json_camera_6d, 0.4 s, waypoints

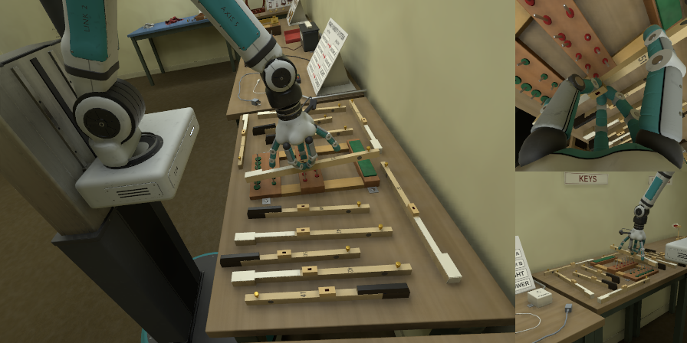R 126 -25 721, 33 74 59, -3 63 -78, 7, tips 0 -12 146, 89 -29 145, 6 9 146, -6 9 146, -90 -29 145. Base. Camera 537, -17 -77 -61
{"arm": {"position": [0.126, -0.025, 0.721], "rotation": [0.943, -0.238, -0.233, -0.033, 0.630, -0.776], "gripper": 0.007, "thumb": [0.000, -0.012, 0.146], "index": [0.089, -0.029, 0.145], "middle": [0.006, 0.009, 0.146], "ring": [-0.006, 0.009, 0.146], "little": [-0.090, -0.029, 0.145]}, "base": [0.000, 0.000, 0.000]}

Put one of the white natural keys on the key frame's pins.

{"arm": {"position": [0.129, -0.012, 0.731], "rotation": [0.939, -0.246, -0.240, -0.033, 0.629, -0.777], "gripper": 0.019, "thumb": [0.000, 0.017, 0.123], "index": [0.089, -0.029, 0.145], "middle": [-0.008, -0.017, 0.124], "ring": [0.007, -0.016, 0.125], "little": [-0.090, -0.029, 0.145]}, "base": [0.000, 0.000, 0.000]}
